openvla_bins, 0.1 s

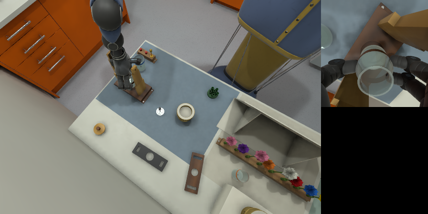R -163 -138 795, 3 40 92, -5 92 -40, 48, tips 0 -38 163, 15 34 163, -15 31 158. Base. Camera 782, -4 -33 -94

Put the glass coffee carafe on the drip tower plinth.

128 128 129 128 128 128 55 128 128 128 128 128 128 128 128 128 128 128 128
